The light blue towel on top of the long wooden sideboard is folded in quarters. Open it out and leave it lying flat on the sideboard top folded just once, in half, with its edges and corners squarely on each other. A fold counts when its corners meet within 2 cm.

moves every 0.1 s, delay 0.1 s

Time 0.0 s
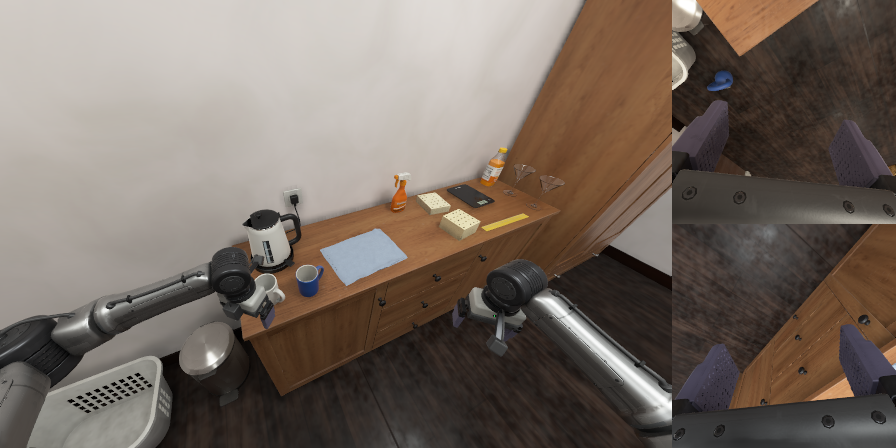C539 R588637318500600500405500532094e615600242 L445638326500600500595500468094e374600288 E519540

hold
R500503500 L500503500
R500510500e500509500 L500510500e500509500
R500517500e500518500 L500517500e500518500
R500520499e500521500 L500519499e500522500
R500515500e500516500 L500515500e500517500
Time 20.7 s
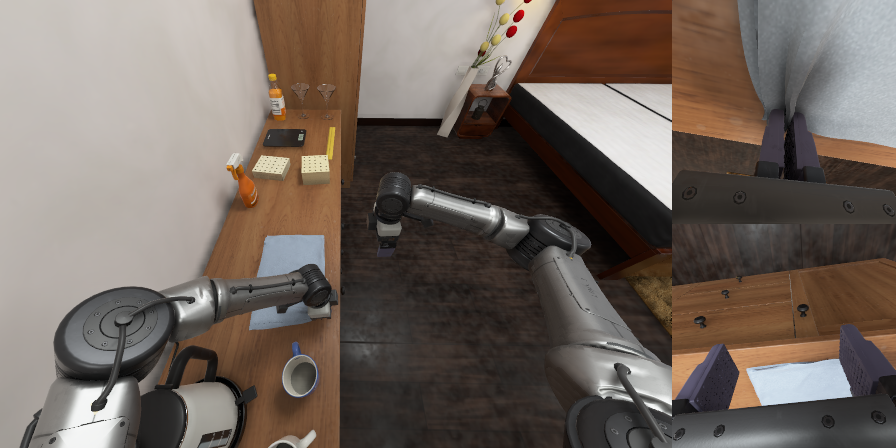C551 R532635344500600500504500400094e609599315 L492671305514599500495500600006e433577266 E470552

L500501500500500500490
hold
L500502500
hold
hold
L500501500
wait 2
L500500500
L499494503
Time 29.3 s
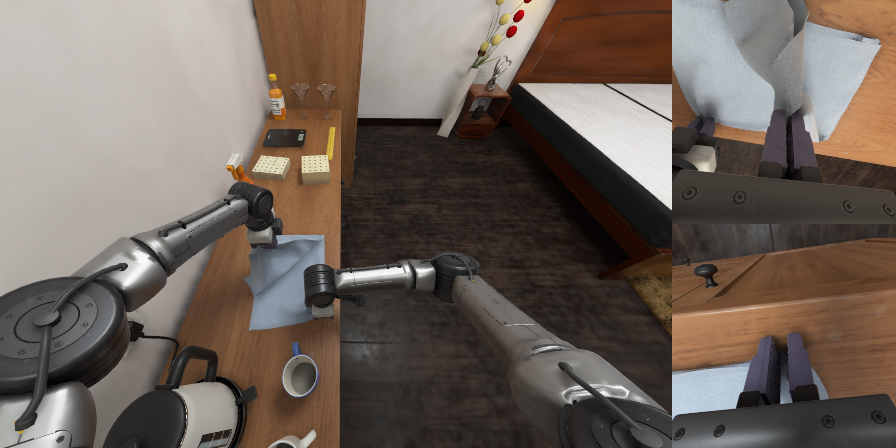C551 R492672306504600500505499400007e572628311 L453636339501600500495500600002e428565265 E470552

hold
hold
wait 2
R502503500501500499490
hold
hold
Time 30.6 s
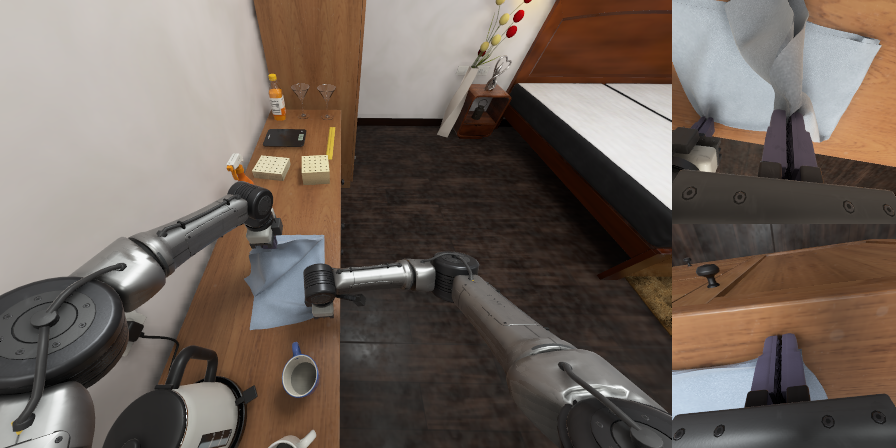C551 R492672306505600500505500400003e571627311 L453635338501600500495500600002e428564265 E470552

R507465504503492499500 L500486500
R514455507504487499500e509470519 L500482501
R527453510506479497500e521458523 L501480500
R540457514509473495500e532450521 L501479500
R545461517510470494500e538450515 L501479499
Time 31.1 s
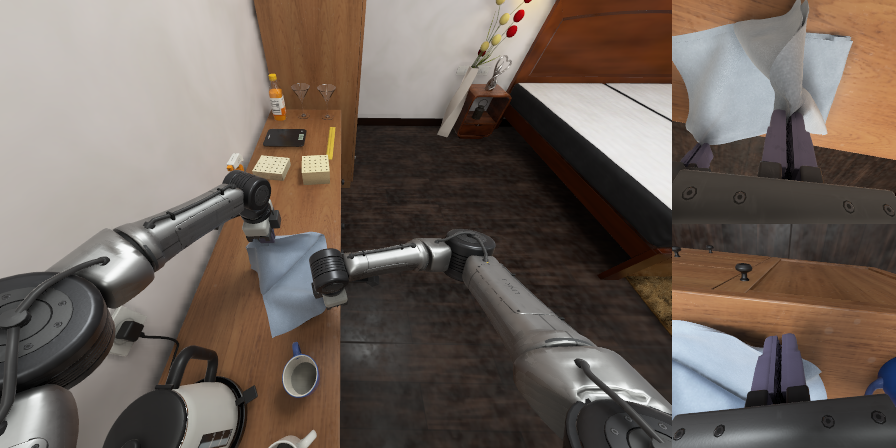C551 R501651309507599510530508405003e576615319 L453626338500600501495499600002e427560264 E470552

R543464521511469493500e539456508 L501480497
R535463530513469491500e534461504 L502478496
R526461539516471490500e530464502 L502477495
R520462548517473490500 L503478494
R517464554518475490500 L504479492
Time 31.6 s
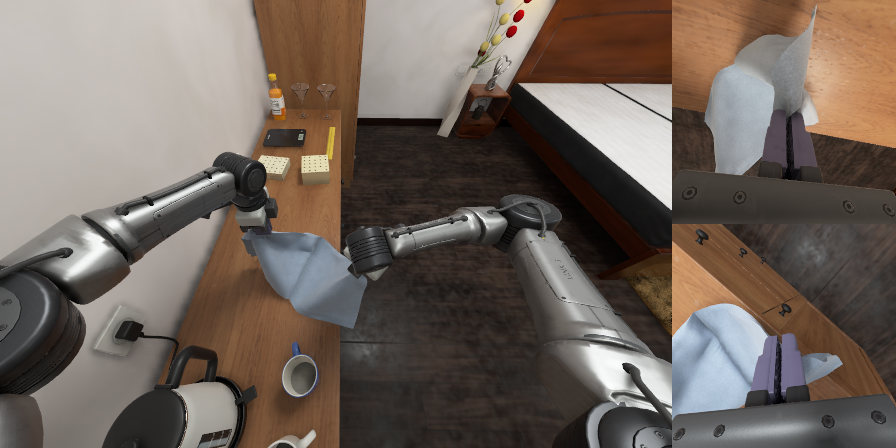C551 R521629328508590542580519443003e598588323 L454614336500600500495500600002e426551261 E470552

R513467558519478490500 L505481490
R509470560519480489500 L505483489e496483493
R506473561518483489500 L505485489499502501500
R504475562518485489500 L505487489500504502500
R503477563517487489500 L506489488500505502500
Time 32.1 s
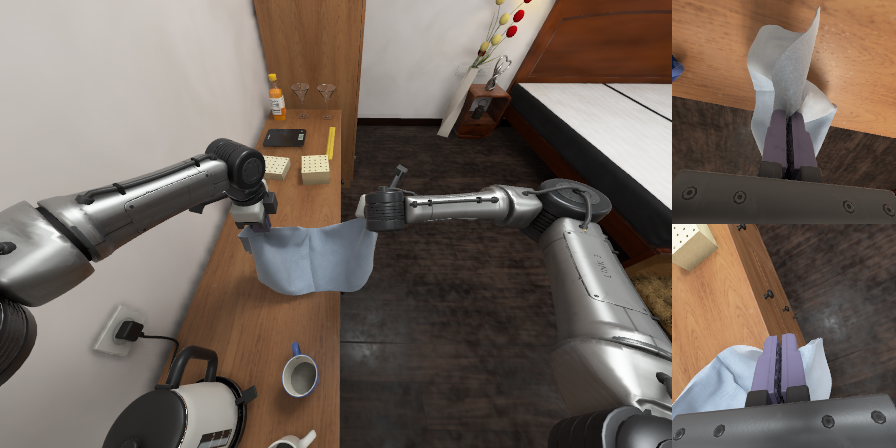C551 R526613360504570571597513481003e605579321 L457605330498600500498500600002e423542258 E470552

R503480564517488489500 L506489487500506502500
R502482565517489491500 L506491487500507503500
R500484564517490493500 L507492487500507504500
R498486564518490495500 L507494486500507504500
R495488565519489497500 L507495485500507504500
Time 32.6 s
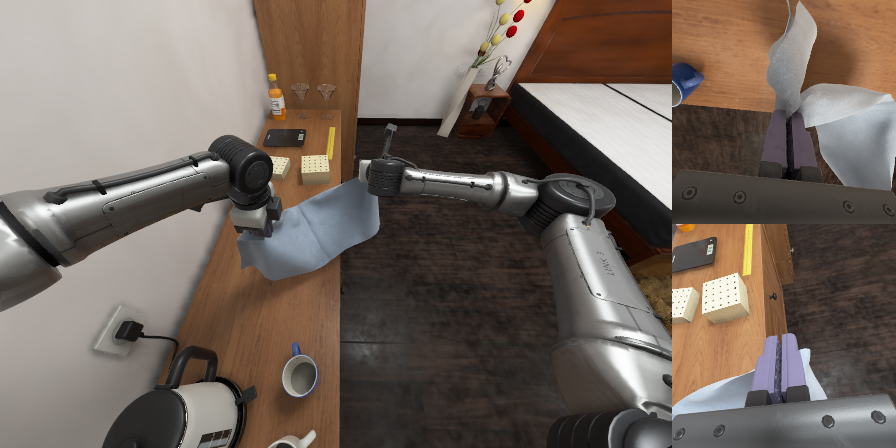C551 R527604391500548588600501500003e604577322 L460600324493600501509499600002e422538255 E470552

R489491565519488500500 L507496485500508504500
R482492563519487502500 L508497484500508504500e502487495
R477495560514484504500 L507498484500507504500
R474499555509480504500 L506499486501506504500
R474500547506478503500 L505500488501505504500
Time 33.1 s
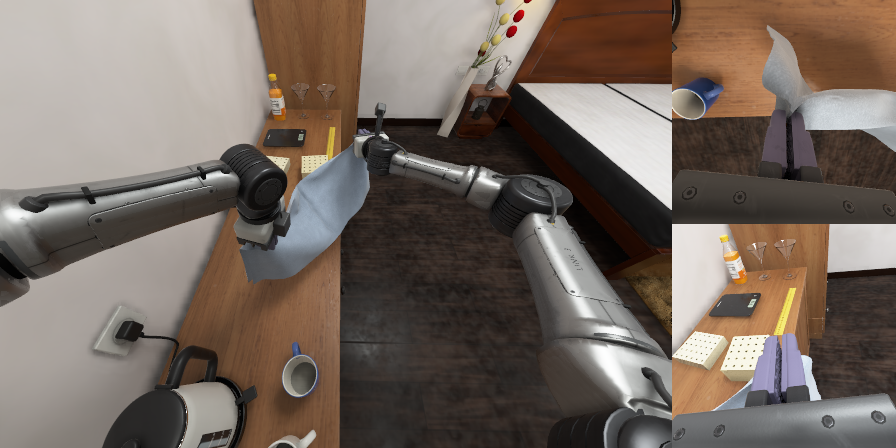C551 R520599425476520595597499524003e593581326 L464599316486599503522500597002e422531253 E470552

R474501538505477503500 L504500489501504503500
R477501529504479503500 L502500491500503502500
R480503521503483502500 L501500494500502501500
R487503511501490501500 L501500497500501501500
hold
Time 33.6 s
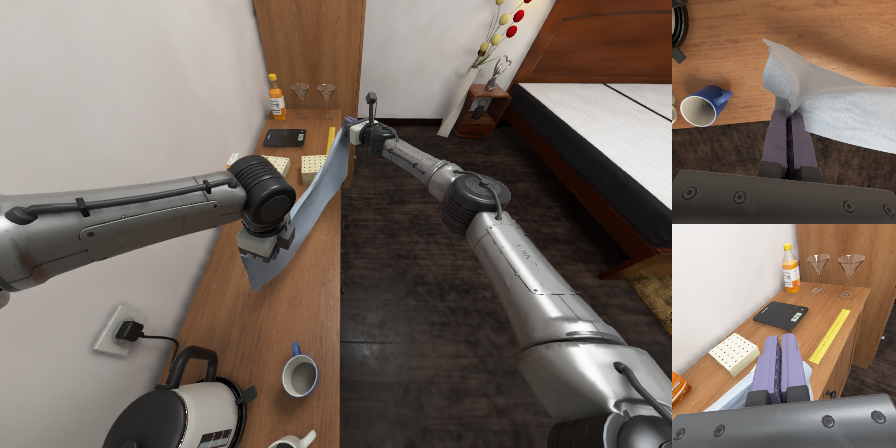C551 R508599442444511582583499556003e569584329 L466599311482598505528500596002e422528251 E470552

L501500499
hold
hold
B500500501
B500501510
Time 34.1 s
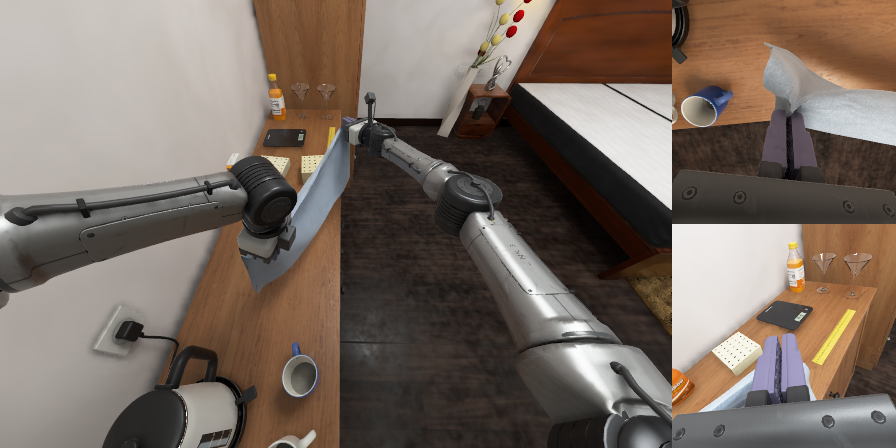C551 R508600442443511581582500557003e565584330 L466599311481598505528500596002e422528251 E470552

B501502527
B503504545
B503505557
B503505562
B504504559
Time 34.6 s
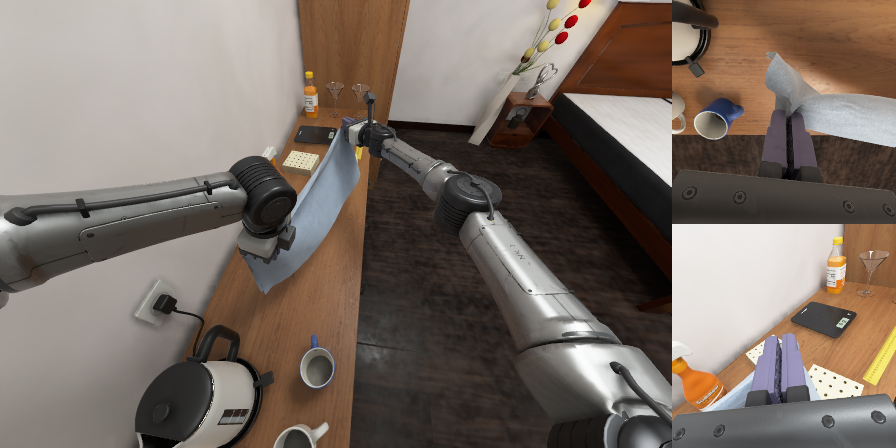C551 R507600442443511581582500558003e569584328 L466599311481598506528500596002e424528253 E470552

R502500500501500500500 B503503549
B502502533
B501501514
hold
hold
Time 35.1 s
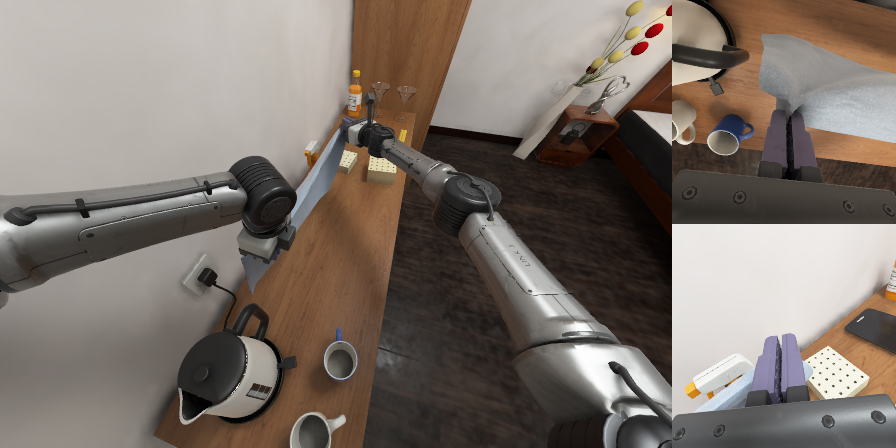C551 R508600442443510582582499557003e565584330 L466599311481598505528500596002e422528251 E470552

hold
hold
hold
hold
hold
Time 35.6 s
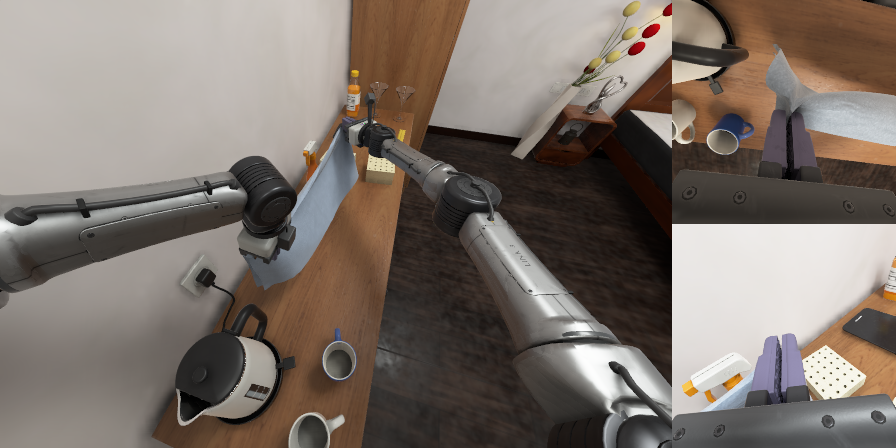C551 R508600442443511581582499557003e565584330 L466599311481598505528500596002e422528251 E470552

hold
hold
hold
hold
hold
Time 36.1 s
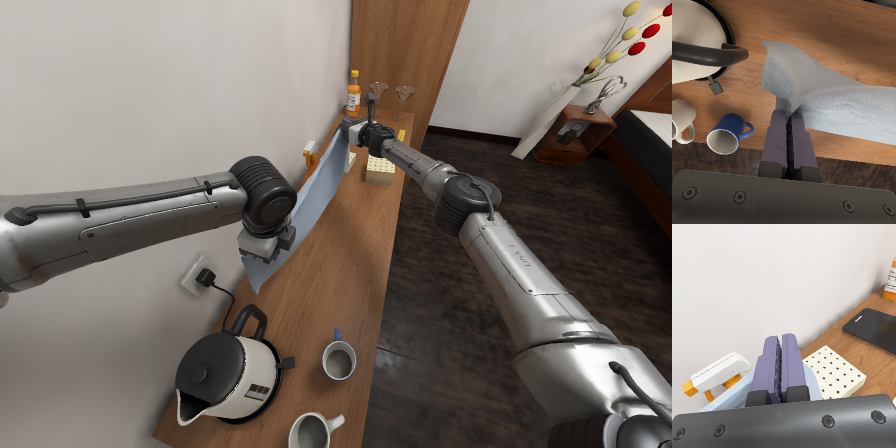C551 R508600442443511581582499557003e565584329 L466599311481598505528500596002e422528251 E470552

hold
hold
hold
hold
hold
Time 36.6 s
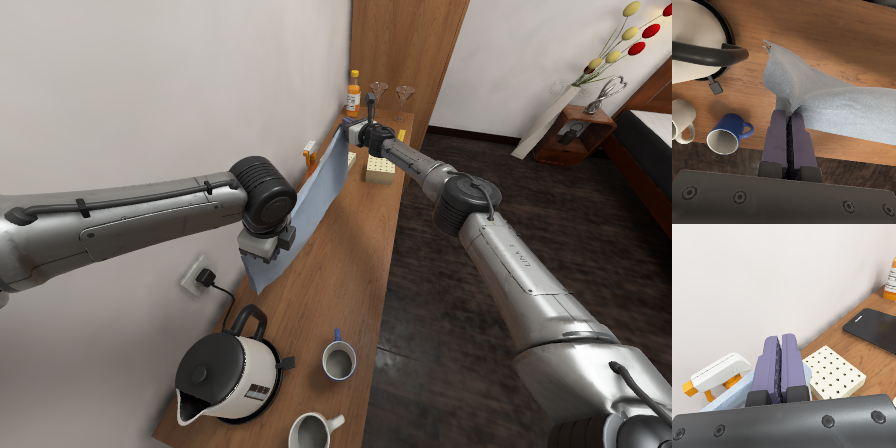C551 R508600442443511581582499557003e565584330 L466599311481598505528500596002e422528251 E470552

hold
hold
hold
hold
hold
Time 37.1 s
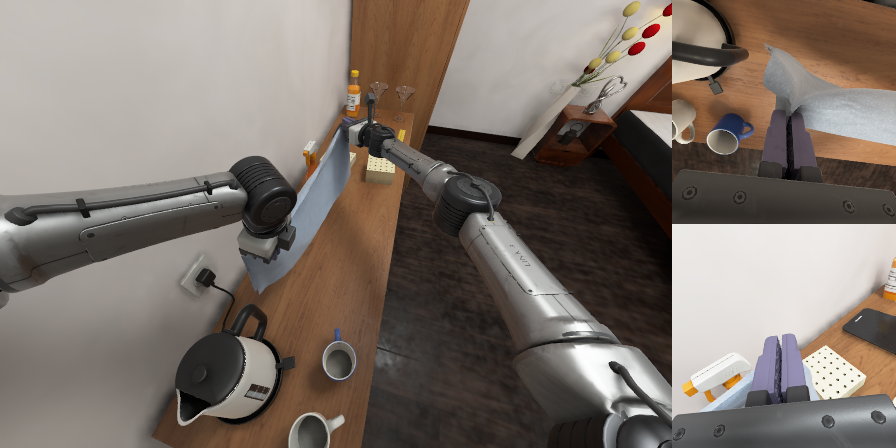C551 R508600442443511581582499557003e565584330 L466599311481598505528500596002e422528251 E470552

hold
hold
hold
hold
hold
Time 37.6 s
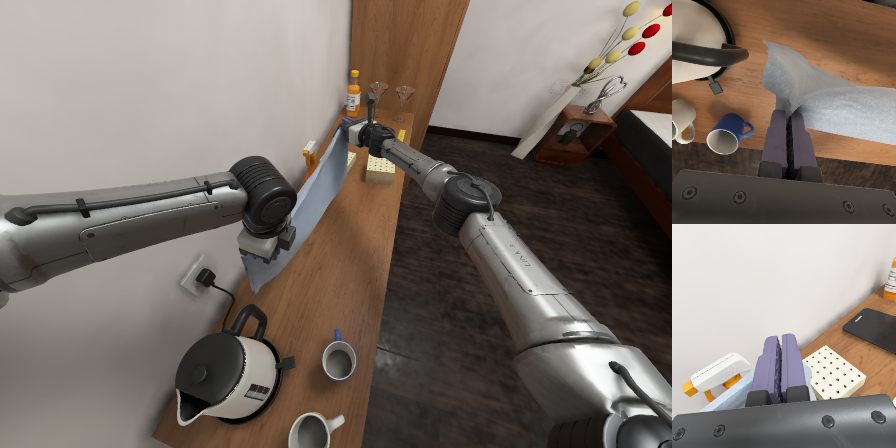C551 R508600442443511581582499557003e565584329 L466599311481598505528500596002e422528251 E470552

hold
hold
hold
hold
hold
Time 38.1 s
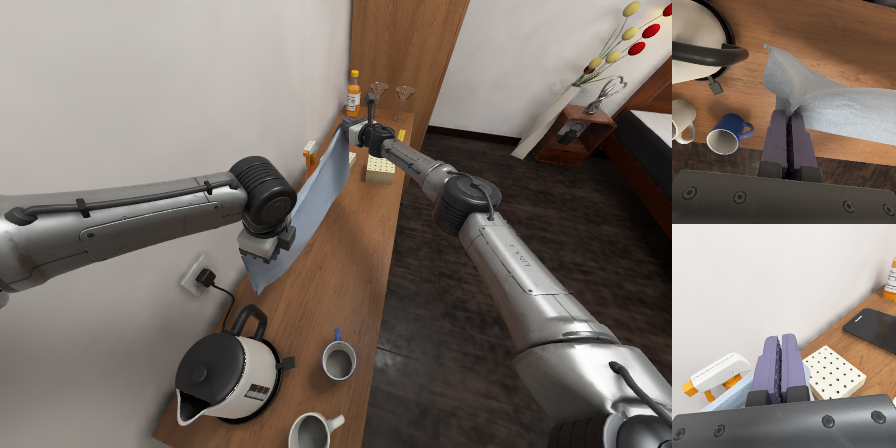C551 R508600442443511581582499557003e565584329 L466599311481598505528500596002e422528251 E470552

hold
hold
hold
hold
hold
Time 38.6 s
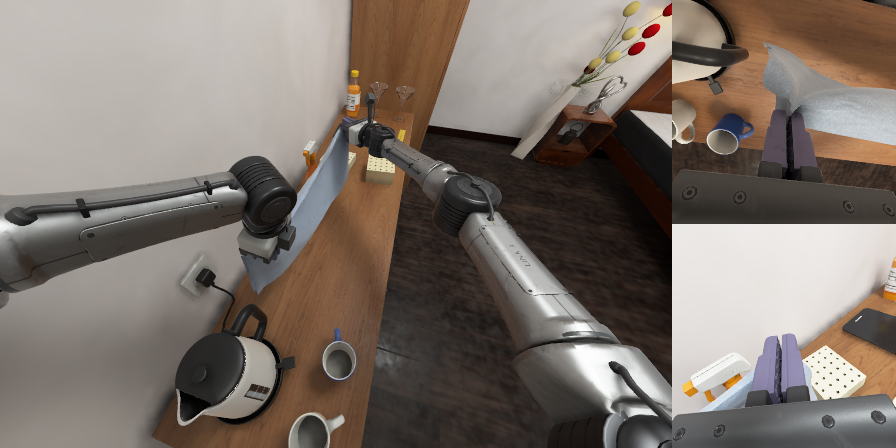C551 R508600442443511581582499557003e565584329 L466599311481598505528500596002e422528251 E470552

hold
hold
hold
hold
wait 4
R498514502500499500500 L498516501500500499500
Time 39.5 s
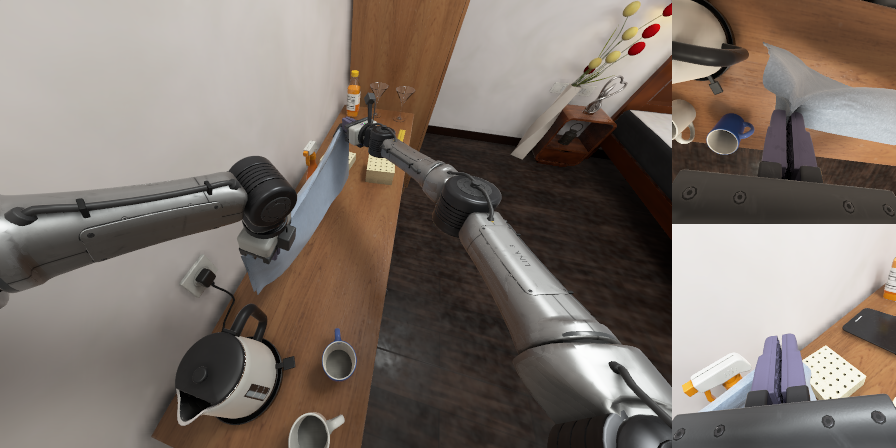C551 R508600442443511581582499557003e565584329 L466599311481598505528500596002e422528251 E470552

R497529503 L497532501499500496500
R504542499499499500500 L505542497497499491500
R514544495497500499500 L517544493496499487500e492532510
R527543493496500498500 L531543491496500485500e496533511
R533539492495500497500 L539540490496500483500e499536512
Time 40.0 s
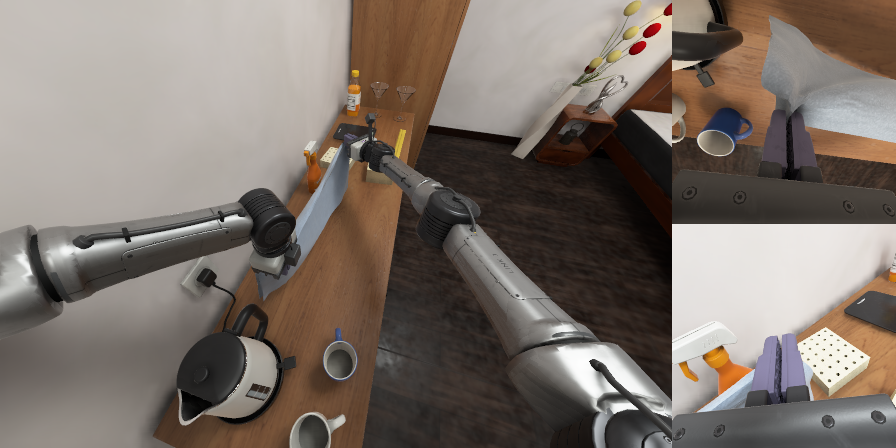C551 R511617441442513580581500558003e559593328 L470618309496600501528500596002e419540254 E470552

R536537491495501496500 L541538489495500483500e501536511
R536536490494502495500 L541537489495500485500
R537535490494502495500 L541535489497500489500
R536532491494502496500 L541534489499500493500
R534530491494502497500 L539532489
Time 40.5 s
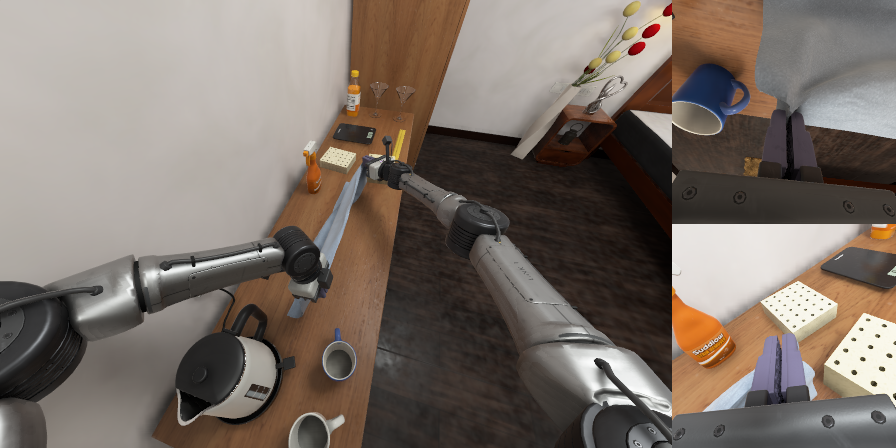C551 R530637436446526580583500556003e577600325 L492638304521598494528500596002e421558261 E470552

R531528492495501497500 L537530490501500500500
R530527492496501497500 L536529490502500502500e532511513
R529526493496501497500 L536529490503500503500e537508513
R529527493495501497500 L535529490503500504500e534517511
R527527493495502496500 L532530491503500504500e525533506
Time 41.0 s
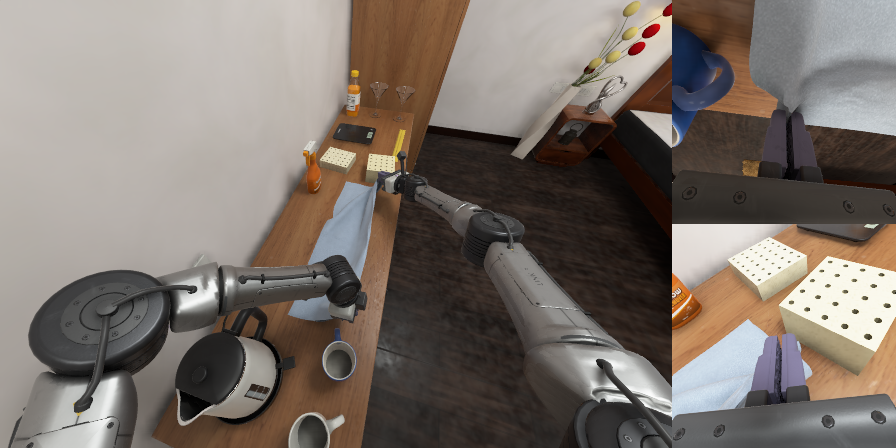C551 R548653432450537578584500554003e587604322 L514656297518598497529498596002e441570269 E470552

R521525494495502496500 L525529493503499504500e520538503
R516522496495502497500 L518525494503499504500e517533501
R512520497495502498500 L512523497503500504500e513529499
R510518498496503498500 L509520497503500504500e510525498
R506511499498502498500 L506512498502499503500e508514499
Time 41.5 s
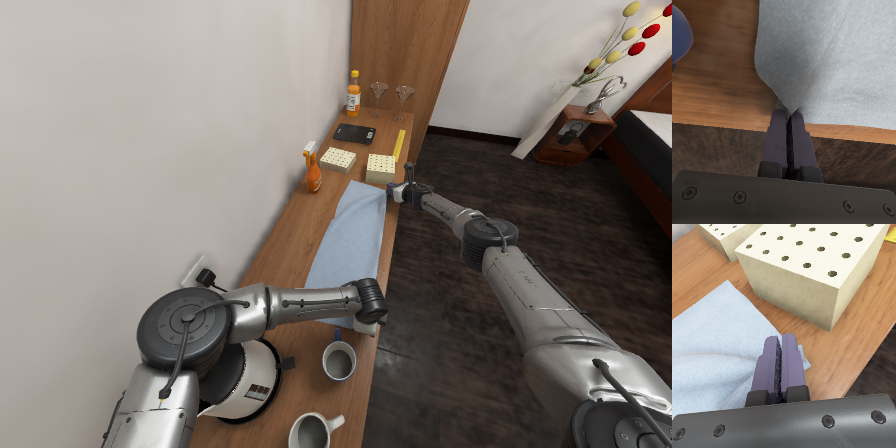C551 R557664429455545577586500551003e586607321 L523668295512599501528495596002e448585270 E470552

Le504504500
hold
R500499500
hold
hold
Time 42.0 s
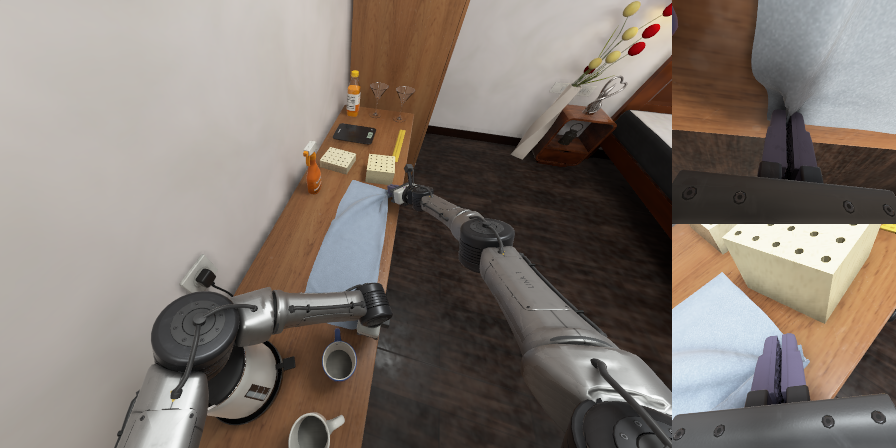C551 R558666429456547577587500549003e584608321 L524670294510599503528495596002e450588269 E470552

hold
hold
R500501500500500500512
R501502499500500500524
R502502499
R503502498500500500532
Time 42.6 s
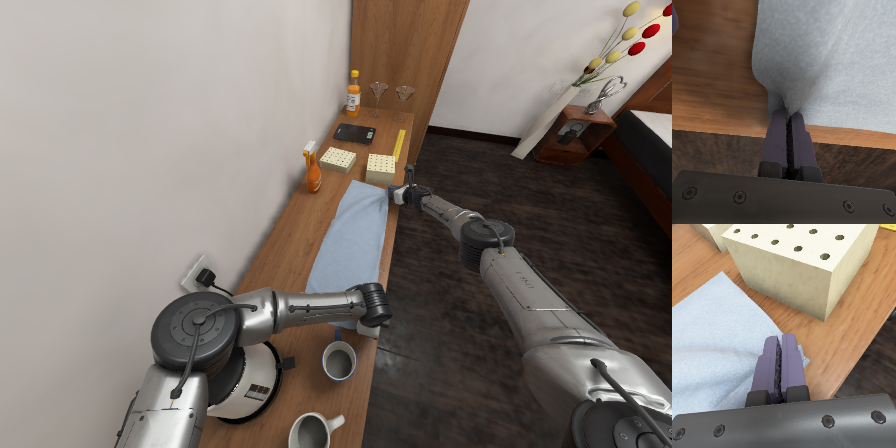C551 R558666429456547577587500549003e584608321 L524670294510599503528495596002e450588269 E470552

R504501497
R506501496
R507500496
R506500495
R507500492
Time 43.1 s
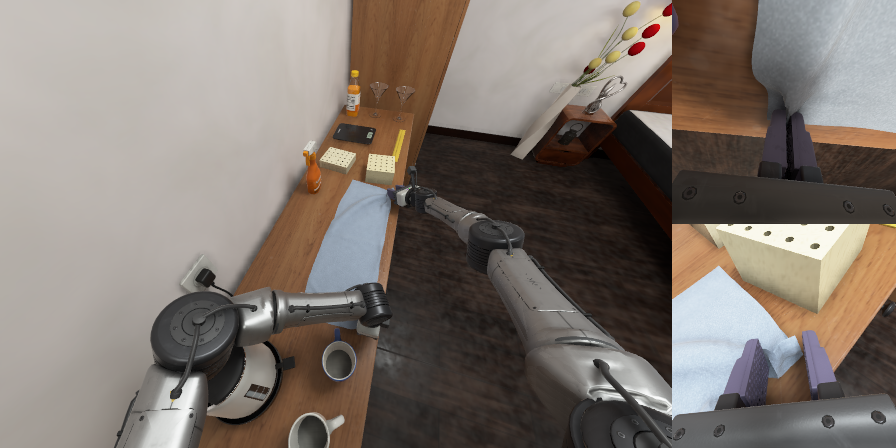C551 R561667427456547577587500549035e589608320 L524670294510599503528495596002e450588269 E470552

R508499489
R509496487
R508492487
R506485489498504500500
R505479492497509500466
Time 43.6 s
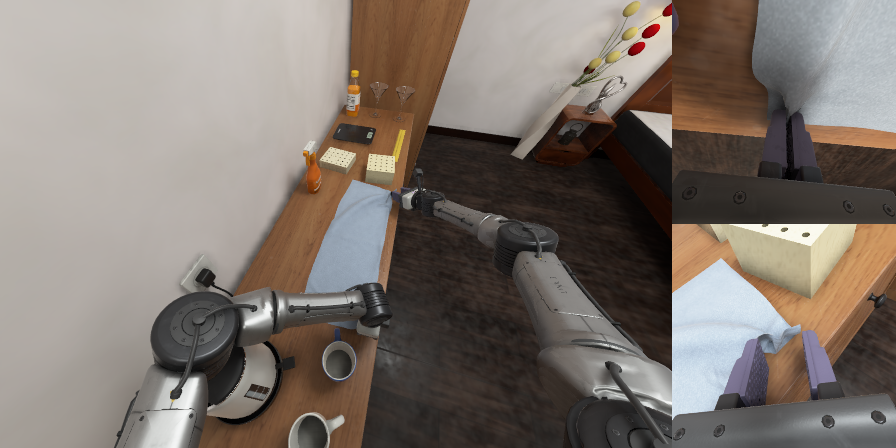C551 R565665421457547577587500549035e602605316 L524670294510599503528495596002e450588269 E470552

R503476497496513499500
R502478500495515499500
R501482503495515499500e496472510
R501488504495515498500
R500493503496515498500
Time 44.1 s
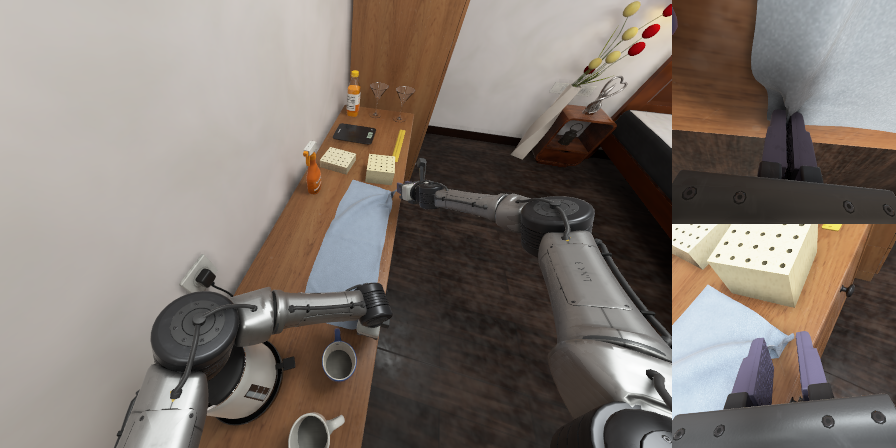C551 R566653420478554581597501525020e608588319 L524670295510599503528495596002e450588269 E470552

R499496503496513498500
R499499502497508499500
hold
R500500500
hold
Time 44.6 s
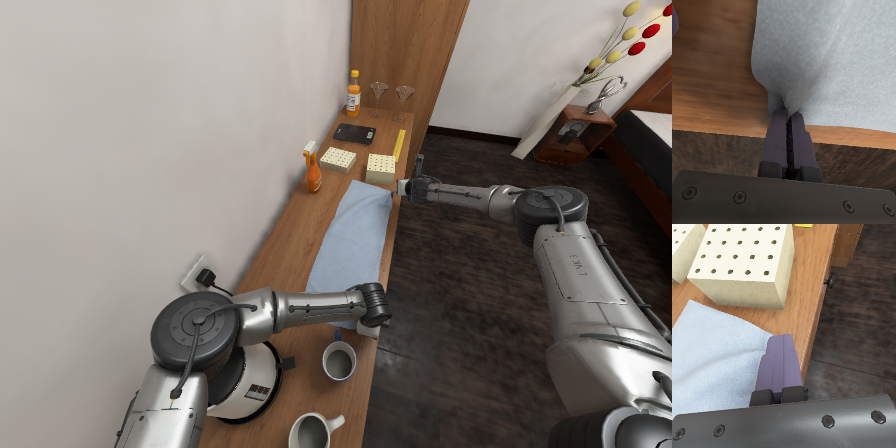C551 R566652421492558581600500510000e603584321 L524670294510599503528495596002e450588269 E470552

hold
hold
Re502507499
Re505512496
Re505514496
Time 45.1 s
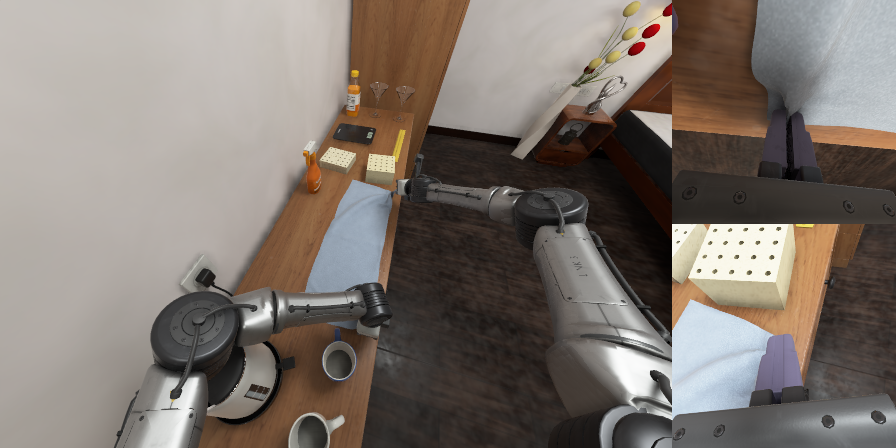C551 R566652422492558581599500510000e604585321 L524670294510599503528495596002e450588269 E470552

Re505513495
Re504513495
Re503513496
Re503513495
Re502513496
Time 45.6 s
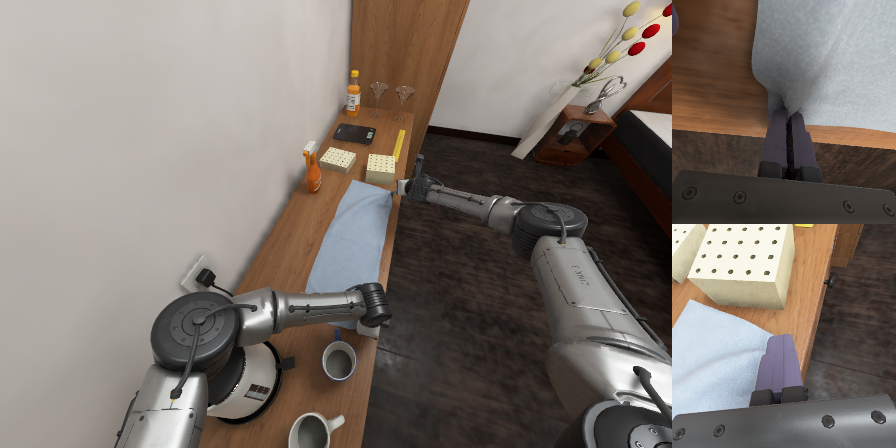C551 R566652421492558581599500510000e606592318 L524670294510599503528495596002e450588269 E470552

Re502514495
R499500501501500500500e500515495
R495504507e490515500
R488510516502500500500
R484517519502500500500
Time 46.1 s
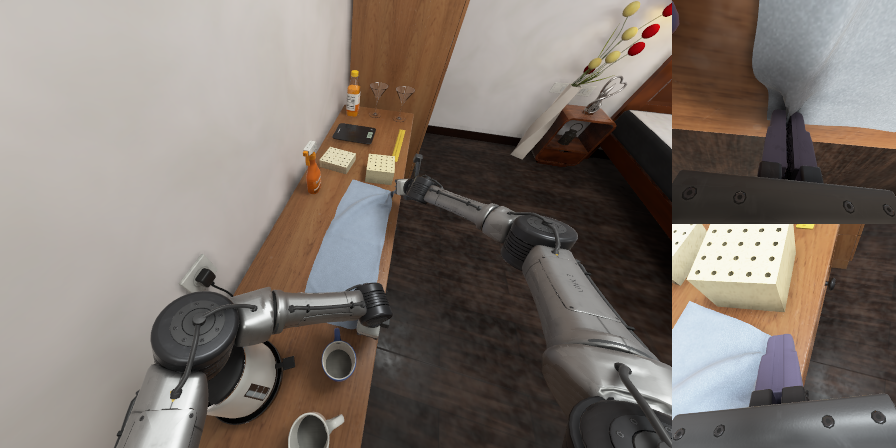C551 R565653424492557582600500510000e605600317 L524670294510599503528495596002e450588270 E470552

R486521517502500500500
R491524512
R495524507
R498520503
R499515501
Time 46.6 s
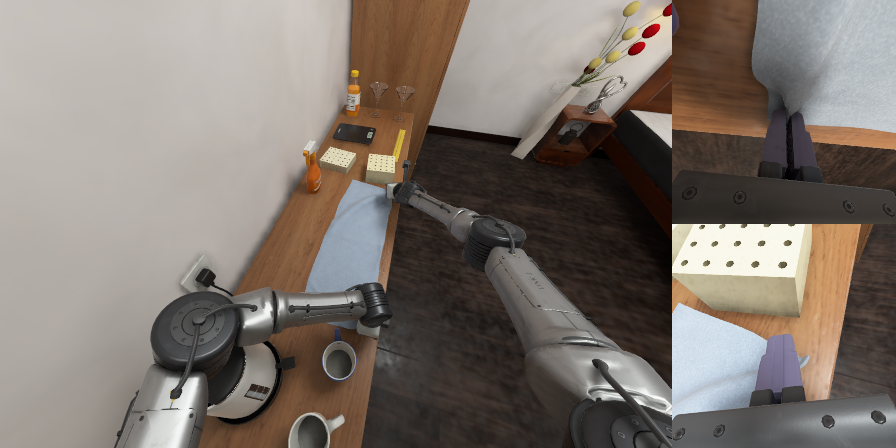C551 R559665430492556583599500510000e588607320 L524670294510599503528495596002e450588269 E470552

R500509500
R500506500
hold
R500502500
R502502501
